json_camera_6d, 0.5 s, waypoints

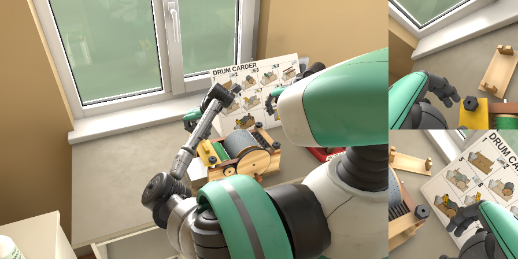R 316 -59 1135, 6 81 58, -69 -39 61, 36, tips 15 22 125, 24 72 125, 6 73 125, -10 40 66, -21 39 60. L 20 13 1046, 5 81 59, 74 37 -57, 37, tips 16 -21 124, 24 -72 126, 6 -72 125, -10 -40 66, -22 -39 59. Base. Camera 1655, -5 -80 -59
{"right": {"position": [0.316, -0.059, 1.135], "rotation": [-0.717, 0.439, -0.541, -0.695, -0.387, 0.606], "gripper": 0.036, "thumb": [0.015, 0.022, 0.125], "index": [0.024, 0.072, 0.125], "middle": [0.006, 0.073, 0.125], "ring": [-0.010, 0.040, 0.066], "little": [-0.021, 0.039, 0.060]}, "left": {"position": [0.020, 0.013, 1.046], "rotation": [0.673, -0.460, 0.580, 0.738, 0.367, -0.566], "gripper": 0.037, "thumb": [0.016, -0.021, 0.124], "index": [0.024, -0.072, 0.126], "middle": [0.006, -0.072, 0.125], "ring": [-0.010, -0.040, 0.066], "little": [-0.022, -0.039, 0.059]}, "base": [0.000, 0.000, 0.000]}

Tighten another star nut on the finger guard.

{"right": {"position": [0.316, -0.059, 1.135], "rotation": [-0.717, 0.438, -0.542, -0.695, -0.387, 0.606], "gripper": 0.036, "thumb": [0.015, 0.022, 0.125], "index": [0.024, 0.072, 0.125], "middle": [0.007, 0.073, 0.125], "ring": [-0.010, 0.040, 0.066], "little": [-0.021, 0.039, 0.060]}, "left": {"position": [0.015, 0.005, 1.056], "rotation": [0.497, -0.527, 0.689, 0.866, 0.256, -0.429], "gripper": 0.037, "thumb": [0.015, -0.021, 0.124], "index": [0.024, -0.073, 0.126], "middle": [0.006, -0.073, 0.125], "ring": [-0.010, -0.040, 0.065], "little": [-0.021, -0.039, 0.059]}, "base": [0.000, 0.000, 0.000]}
